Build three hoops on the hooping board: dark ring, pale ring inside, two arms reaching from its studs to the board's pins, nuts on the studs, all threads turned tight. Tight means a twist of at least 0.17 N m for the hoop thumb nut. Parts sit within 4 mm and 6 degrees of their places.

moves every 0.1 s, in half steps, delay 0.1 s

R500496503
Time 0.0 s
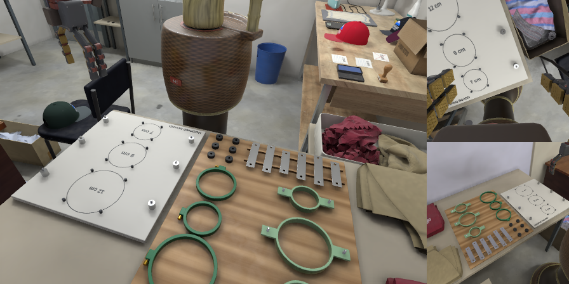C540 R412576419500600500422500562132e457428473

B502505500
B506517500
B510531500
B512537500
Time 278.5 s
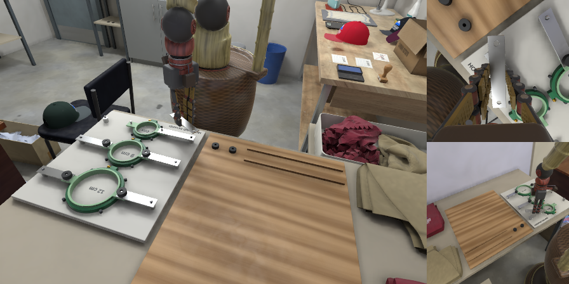C540 R471612419502600499428501430025e491455473

R368500543501464504500
R368502543501464504500
R367504546501464504500
R366508544501466504500
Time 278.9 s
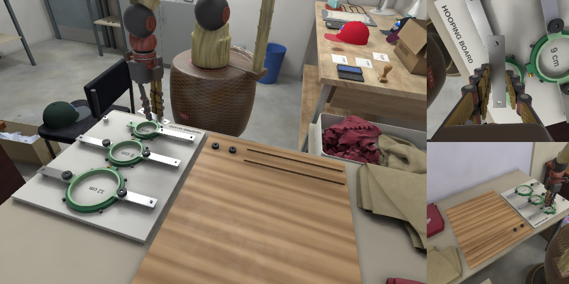C540 R445613427501600499448500415025e481456474

R368510543502466503500
R378516540502468503500
R395520536501472502500
R431530524500480503500
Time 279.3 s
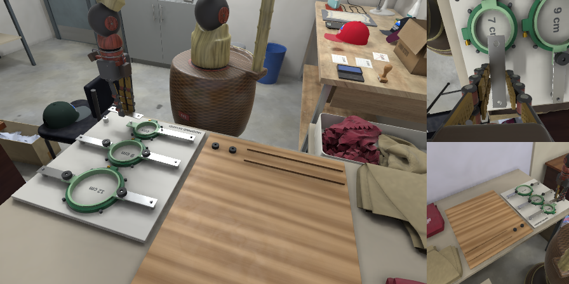C540 R425616434501600500465500406025e468460473

R464534512
R491524504
R498508501
hold
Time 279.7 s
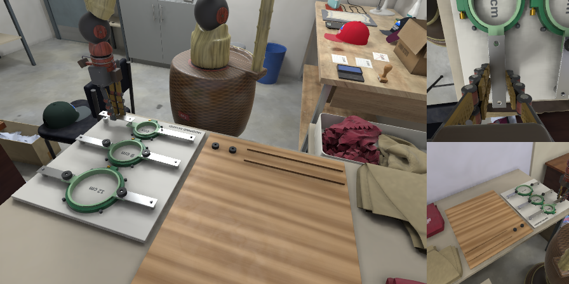C540 R420621435500600500469500405025e463463472

hold
hold
R500502500
R503504500500498500500
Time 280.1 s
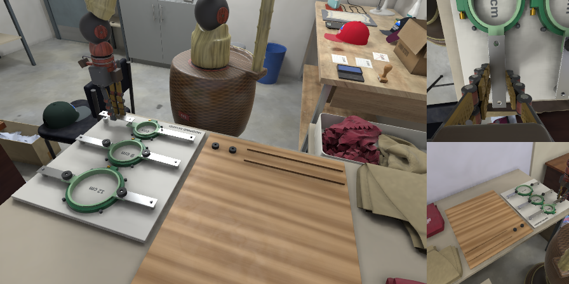C540 R420621435500600500469500405025e463463471

R503506500
R503504500
R501502502
R501500502
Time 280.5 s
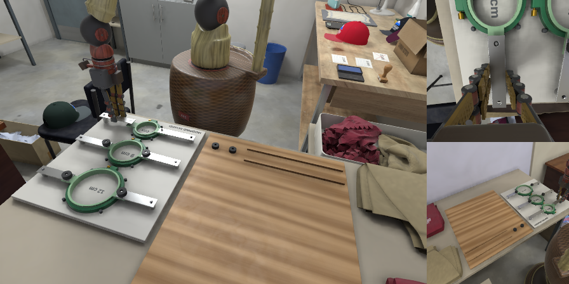C540 R420623435500600500470500405025e462464470

R501502502
R501504502
R501506502
R501504502
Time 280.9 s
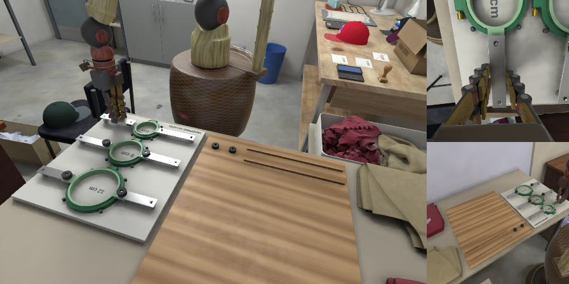C540 R420624435500600500470500405025e461465470

R501504502
R501502502
hold
hold
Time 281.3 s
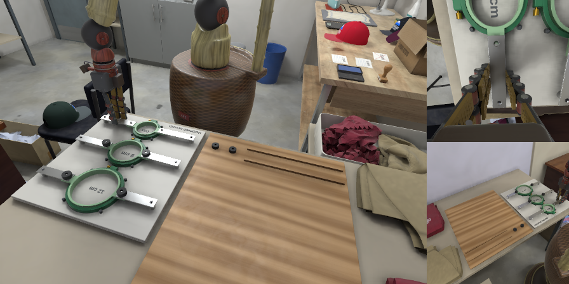C540 R420625435500600500470500405025e461465469

R500500503500500500513
hold
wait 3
R501498502
hold
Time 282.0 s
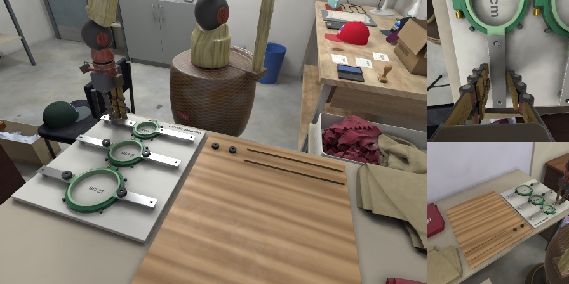C540 R420626435500600500470500405037e460466469

hold
R504486502
R507468500
R531456492
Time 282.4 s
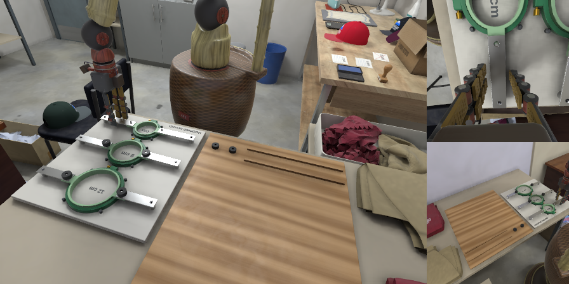C540 R421624435500600500469500405038e462464470

R570456480
R607466470
R623474464
R627484463
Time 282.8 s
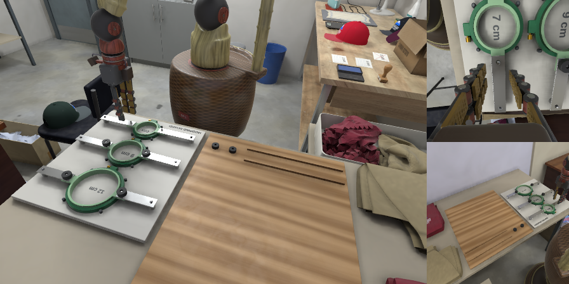C540 R439616430499600500469500405038e475458472

R627490463
R629494462
R629494462
R630498464
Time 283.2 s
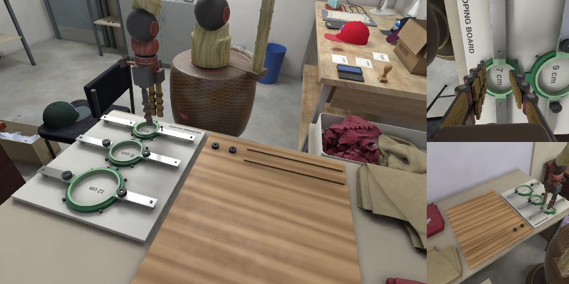C540 R461615423499600500469500405038e487456472

R628500465
R628504465
R629508462
R624514466
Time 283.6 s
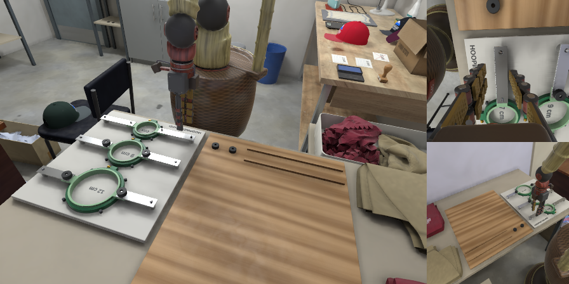C540 R486616416498600500469500405038e497457468

R612520470
R583530478
R546536488
R515532496
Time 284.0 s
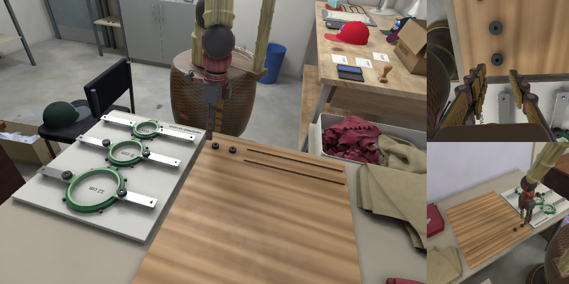C540 R506621410498600501470500405038e504461460

R501516502
hold
hold
R501506502
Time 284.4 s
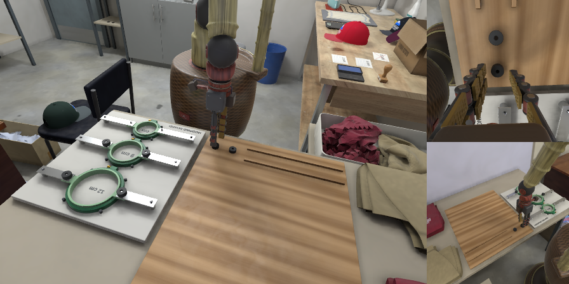C540 R507624410500600500470500405038e504462458

R501516502500502500500
R500522503
R500520503
R500516503
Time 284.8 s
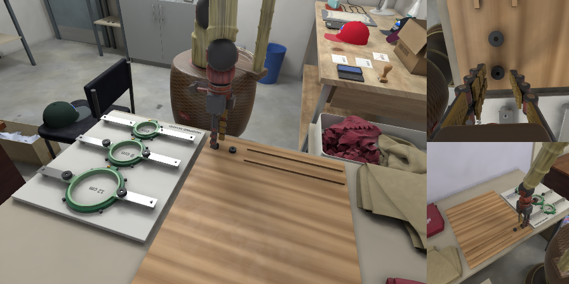C540 R507628410500600500469500405038e504464455

R500512503
hold
R500502503
hold
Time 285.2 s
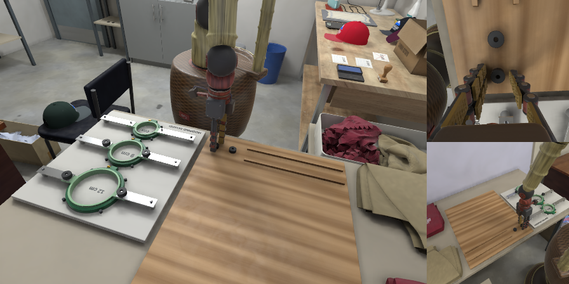C540 R507630410500600500469500405038e505466453

hold
hold
R500496503499500498479
hold
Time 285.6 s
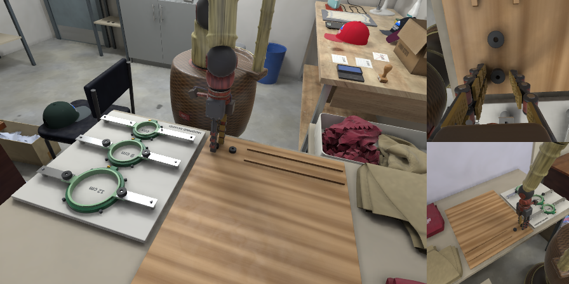C540 R507630410500600500469500405038e504466453

hold
hold
R501498502
hold
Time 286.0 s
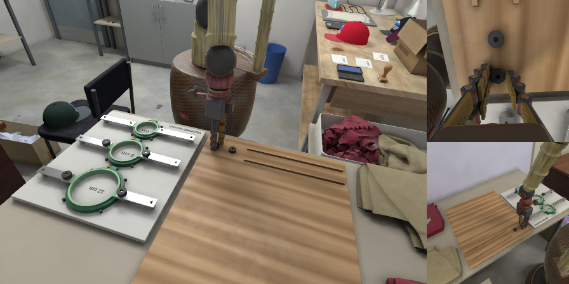C540 R507630410500600500469500405023e504466453

hold
hold
R500494503500500500494
R497476502500498500500
R489452506500492500500
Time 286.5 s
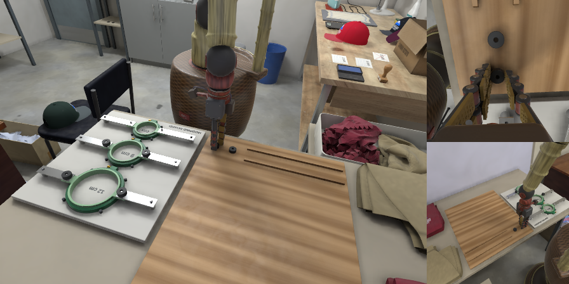C540 R507629410500600500469500405023e504465454

R462428513498474501500
R432420523501452502500
R400430529501430502500
R381450534501416502500
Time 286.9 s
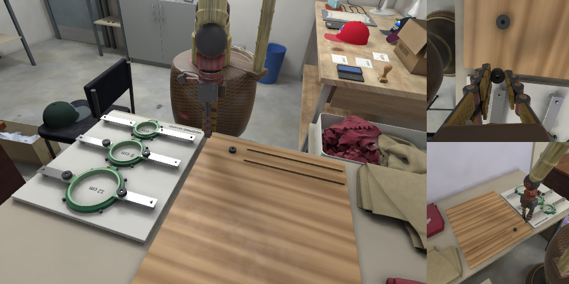C540 R492614414501600499506499400022e499457468

R372472535500410503500
R373488537501408504500
R382506535501414504500
R395522530501424504500
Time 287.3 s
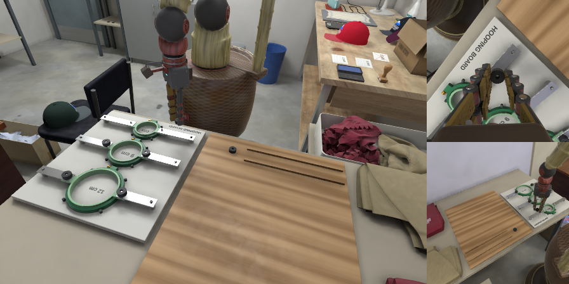C540 R471612419502600499556498417022e490455473

R428536521501448504500
R464542512501474504500
R491530504
hold
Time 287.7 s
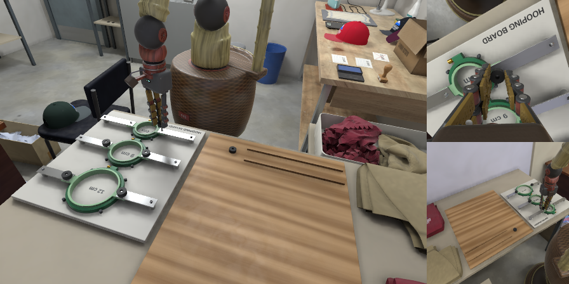C540 R461620421500600500574500433022e484459468

R501498504
hold
hold
hold
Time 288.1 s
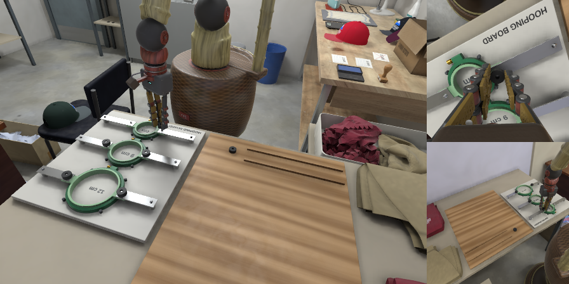C540 R461620422500600500574500433022e484459468

R501502502
R501504502
R500506503
R500504503
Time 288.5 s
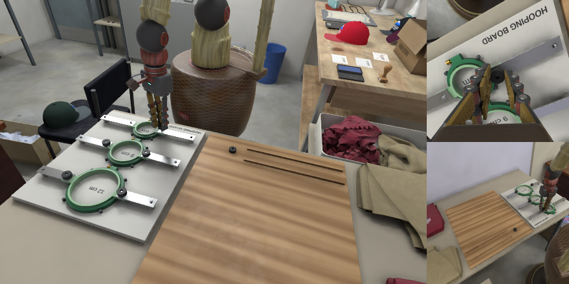C540 R461621422500600500574500433022e483460467

R500502503
R500500503
hold
hold
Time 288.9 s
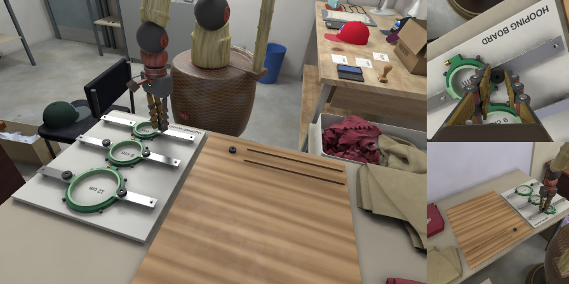C540 R461622422500600500574500433022e483460466

hold
R500500503
R502502503
R502504503
R500502503500508500500
R500498503500548500500
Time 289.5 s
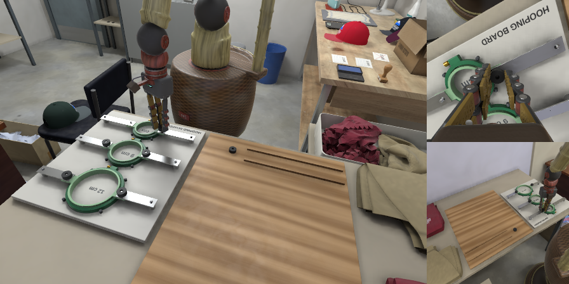C540 R462623422500600500573500432022e483460465

R500498503499596498500
R500498503499624498500
R498498504500628500500
R498498504500628500500
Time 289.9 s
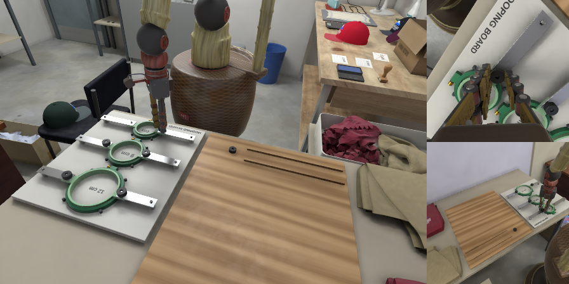C540 R461623422500600500518500402022e483460465

R498498504499630498500
R498498504499630498500
R498498504499630498500
R501498504500630500500
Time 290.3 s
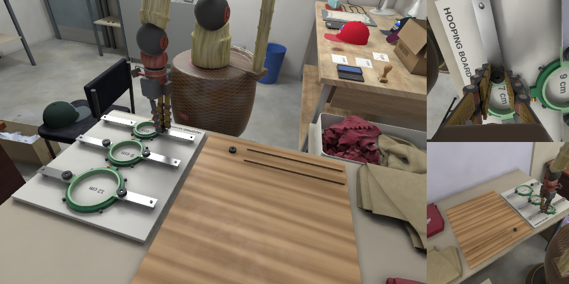C540 R461623422500600500427500432022e483460465

R501498504500630500500
R501498504499630498500
R501498504499630498500
R501498504499630498500
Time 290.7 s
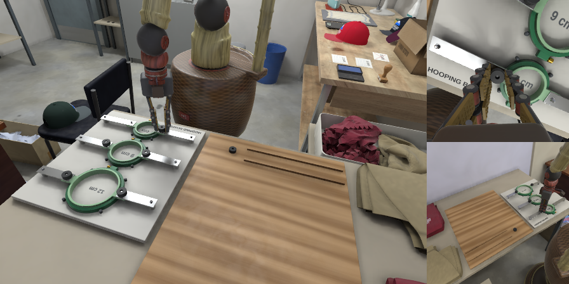C540 R461623422500600500401500515022e483460466

R500498503499628498500
R500498503499630498500
R500498503499630498500
R501498502499630498500
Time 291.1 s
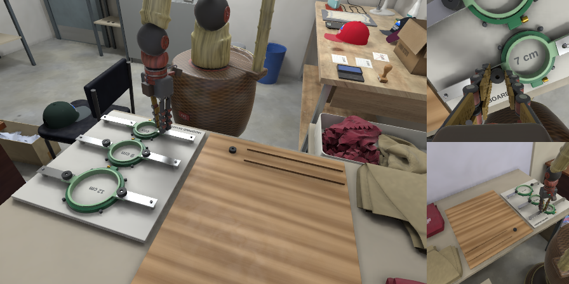C540 R461623422500600500440500580022e483460465

R501498502499630498500
R501498502499630498500
R501498502499630498500
R501498502499628498500
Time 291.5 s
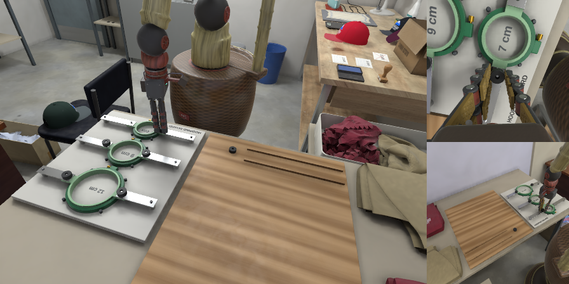C540 R462623422500600500536500593022e483460465

R501496502499628498500
R501496502500630500500
R500496503500622500500
R500498503500580500500
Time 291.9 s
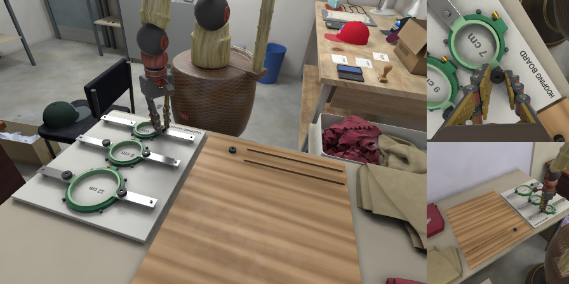C540 R462623422500600500595500532022e483460465

R500496503498534501500
hold
hold
hold
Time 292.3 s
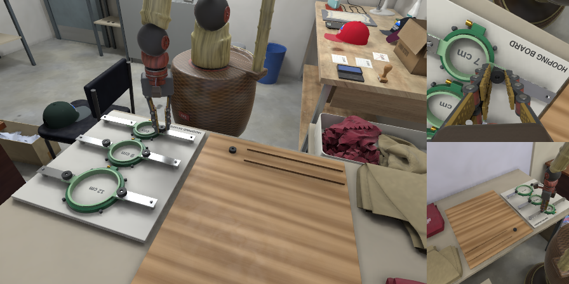C540 R462623422500600500598500517022e483460465

R500498503500500500510
hold
hold
hold
hold
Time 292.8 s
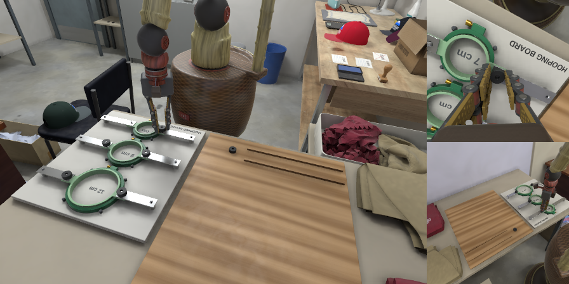C540 R462623422500600500598500517026e483460465

hold
hold
hold
R498496501500476500500
R500496503500432500500
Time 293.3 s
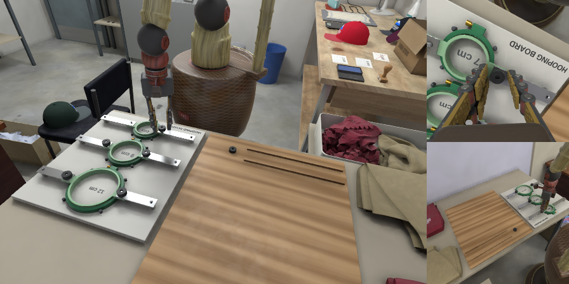C540 R462623422500600500598500518033e483460465

R500496503500396500500
R501498504500382500500
R500498503500380500500
R498498504500380500500
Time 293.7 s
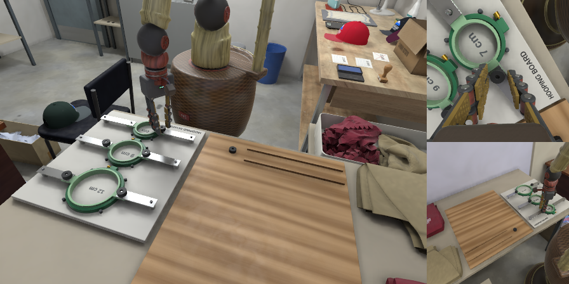C540 R462623422500600500564500577033e483460465

R497496502500380500500
R500496503500380500500
R500496503500380500500
R500498503498380501500
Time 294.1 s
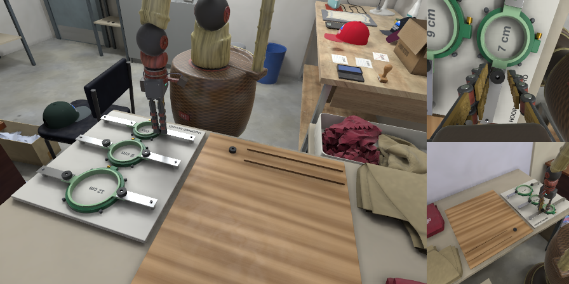C540 R461623422500600500486500599033e482460465

R498498501498380501500
R500496503501380502500
R498496501501380502500
R498498501500382500500
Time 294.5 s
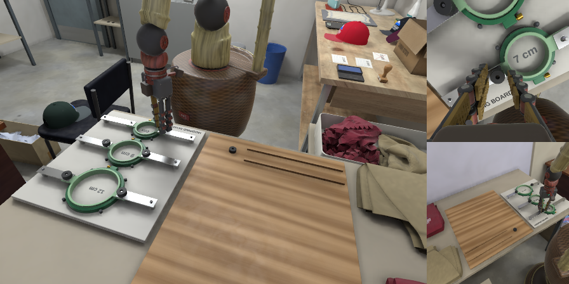C540 R461623422500600500412500547033e483460465

R498498501500382500500
R500496503500380500500
R501496502498380501500
R501498502498380501500
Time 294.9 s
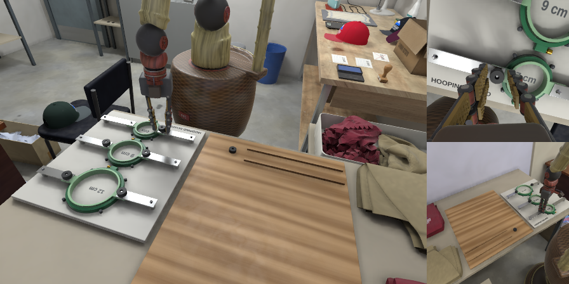C540 R461623422500600500403500477033e482461465

R500498503501380502500
R500496503501380502500
R501496502500382500500
R501498502500382500500
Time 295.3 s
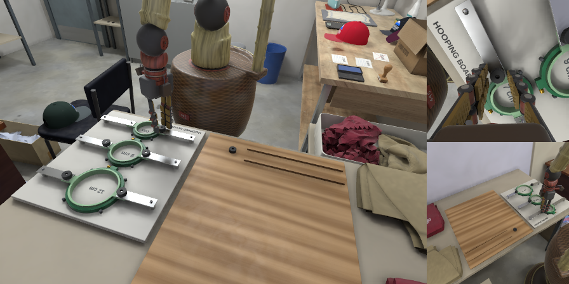C540 R461623422500600500460500408033e483461465

R500498503500380500500
R500496503500380500500
R501496502498380501500
R501496502498380501500
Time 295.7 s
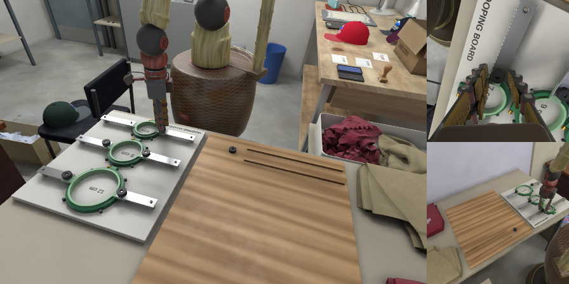C540 R461623422500600500531500405033e483461465

R501498504500406500500
R500498503500450500500
R500498503
hold
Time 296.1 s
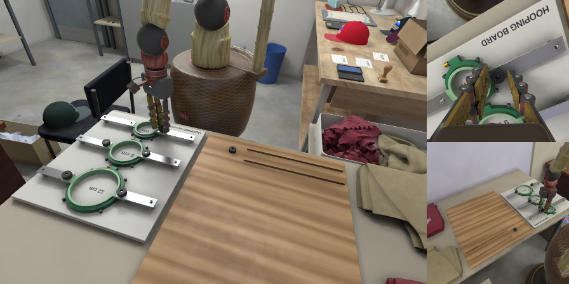C540 R461623422500600500575500434033e483461465

hold
hold
R500496503500500500485
hold
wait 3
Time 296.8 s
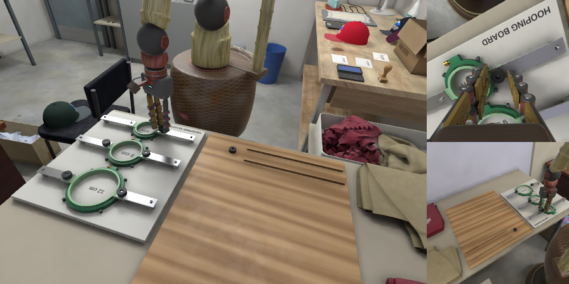C540 R461623422500600500575500434031e483460465

hold
R500498503
hold
R500498503500508500494
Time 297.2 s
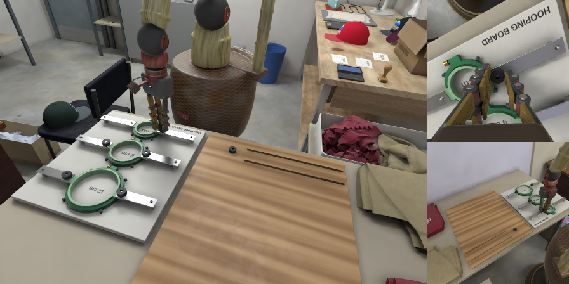C540 R462623422500600500575500434023e483460465

R500498503500550500500
R500498503500596500500
R500498503499624498500
R500498503499628498500
